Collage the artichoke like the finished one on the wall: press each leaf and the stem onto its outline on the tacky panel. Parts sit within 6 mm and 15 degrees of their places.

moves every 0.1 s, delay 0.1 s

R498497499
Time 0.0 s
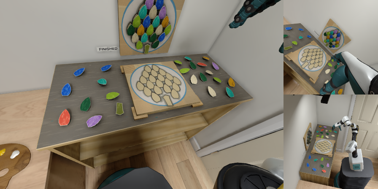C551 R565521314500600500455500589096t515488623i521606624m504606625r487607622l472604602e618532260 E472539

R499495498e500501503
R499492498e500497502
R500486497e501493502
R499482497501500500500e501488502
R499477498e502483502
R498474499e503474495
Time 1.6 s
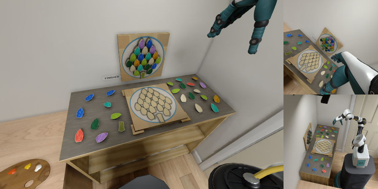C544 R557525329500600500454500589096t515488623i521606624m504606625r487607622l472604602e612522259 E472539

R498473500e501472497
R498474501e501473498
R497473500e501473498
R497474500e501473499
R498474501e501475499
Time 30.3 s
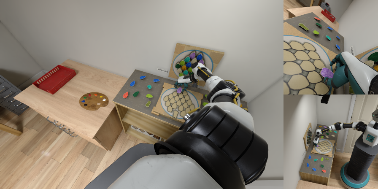C552 R569668396501600502414500552026t515518624i515576625m506544574r490540566l479539559e581585313 E460552

R443488509508497496500
R437493512509496495500
R435497513509496495500
R434499513509496495500
R434499513510496494500
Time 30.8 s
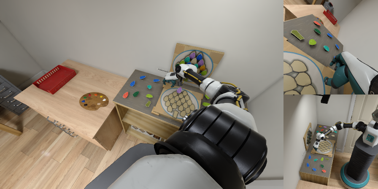C552 R543665402508599515411500547026t515518624i515576625m506544574r490540566l479539559e575595311 E460552

R436499513510496494500
R436498513510496494500
R437499513510496495500
R437499513510496495500
R437499513510496495500
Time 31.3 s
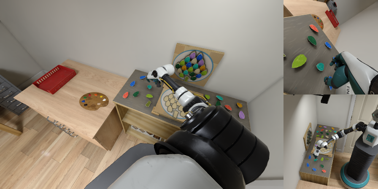C552 R512665410515594531409501541026t515518624i515576625m506544574r490540566l479539559e548612311 E460552

R436501513510496495500
R437504513511495495500
R442509511510496496500
R450516509509496497500
R463519506506497498500
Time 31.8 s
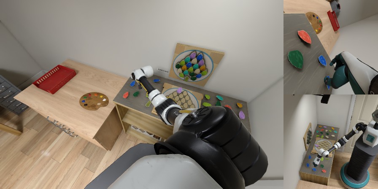C552 R483667417519586546406502535026t515518624i515576625m506544574r490540566l479539559e519613314 E460552

R479517503504498498500
R492511501
hold
hold
hold
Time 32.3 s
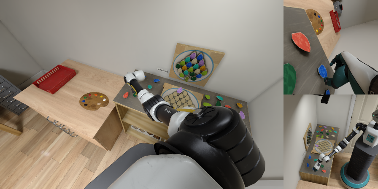C552 R475674419520584551405503532026t515518624i515576625m506544574r490540566l479539559e511610315 E460552

hold
R500498498
hold
R501499498500499500500t500498500i500502500
R503502499500497500500
R504506499500496500500
R502510499
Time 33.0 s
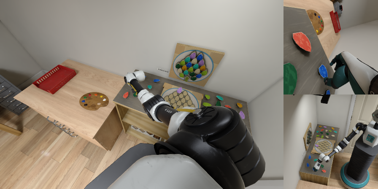C552 R476675419519584551405503530029t515517624i515577625m506544574r490540566l479539559e512610316 E460552

R500513499
R499513499
R500509498
hold
R500499498
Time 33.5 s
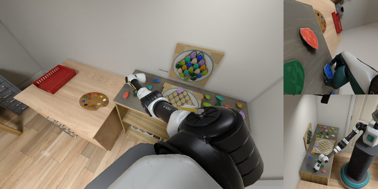C552 R476681419518584551404503529029t515516624i515577625m506544574r490540566l479539559e509606319 E460552

hold
hold
Rt500505500i500495500
hold
Rt500505500
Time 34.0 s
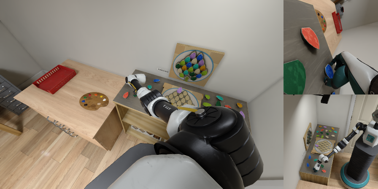C552 R476682419518584551404503529026t515518624i515575625m506544574r490540566l479539559e508606319 E460552

Rt500504500i500496500
Rt500504500i500496500
Ri500496500
Ri500497500
Rt500504499i500496499m500500497r500500497l501501498
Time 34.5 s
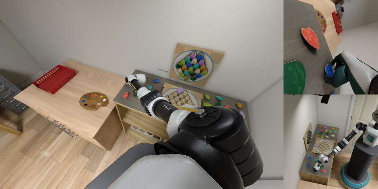C552 R476681419518584551404503529020t515522625i515572626m506544574r490540566l479539559e508606319 E460552

R500496498t500506499i500494499
R500488498i501494499m500500497r500500497l501500497
R500478497500499500500m500500497r500500497l500500498
R502467493500496501500m500500497l500500498
R503461487499491501500m500500497r500501498l500501498
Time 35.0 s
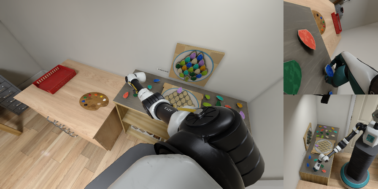C552 R476675419516584552404502527018t515524624i516570625m506544569r490540562l479540556e513610316 E460552

R505464477496482501500
R504472467494473501500
R505483461492466501500
R505491458491464501500
R504494459491464500500
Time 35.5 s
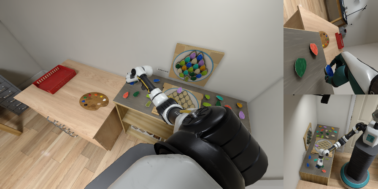C552 R477664404494589546401502484017t515524624i516569625m506544567r490541561l479540555e530613314 E460552

R504496460492466500500
R502496469494473500500
R502497479495481499500
R501497489497490499500
hold
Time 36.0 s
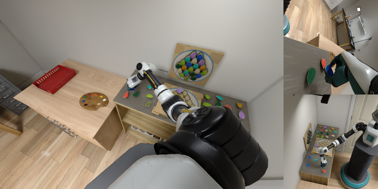C552 R478663390480592532415500447017t515525624i516569625m506544567r490541561l479540555e533611316 E460552

hold
hold
hold
Rt502504499i500496499r500501499
R500499499
R500500500
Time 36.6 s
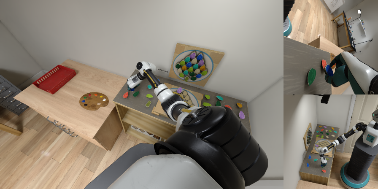C552 R478663390480593532416500447016t516525624i515569625m506544567r490541560l479540555e533611316 E460552

hold
hold
hold
Rt499504500 B500500498
B501497491
B502493477
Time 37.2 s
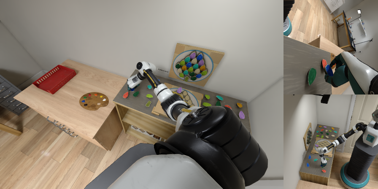C552 R478664391480593532415500447016t516525624i515568625m506544567r490542560l479540555e534611317 E460552

B503488463
B503485449
B503481439
B504479431
B504477426
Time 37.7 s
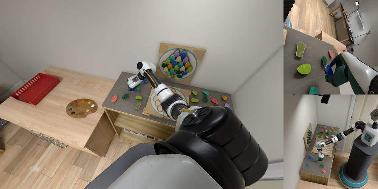C552 R479664391480593532415500447015t515526624i515568625m506544567r490542560l479540555e537611317 E460552

B504477423
B504477425
B504479431
B504481438
B503484446
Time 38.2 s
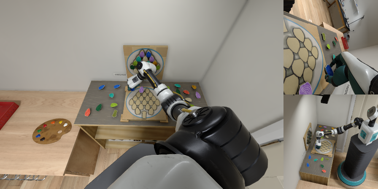C552 R478664390480593532415500447015t515526624i515568625m506544567r490542560l479540554e535611316 E460552

B503488458
B502492472
B501496487
hold
hold
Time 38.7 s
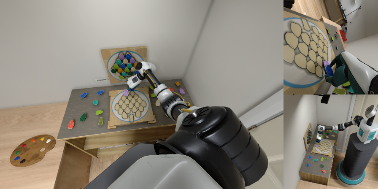C552 R478664390480593532416500446015t515526624i515568625m506544567r490542560l479540554e532611316 E460552

hold
hold
hold
R501501499503500501500
R500503498507500503500
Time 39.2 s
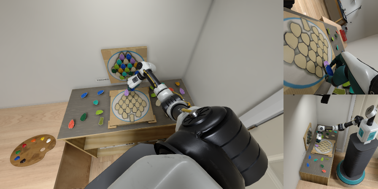C552 R478664391480593532415500447015t515526624i515568625m506544567r490542560l479540554e533611316 E460552

R500508496511500505500
R501510496513500506500
R502510497510499505500
R501507498506499503500
hold
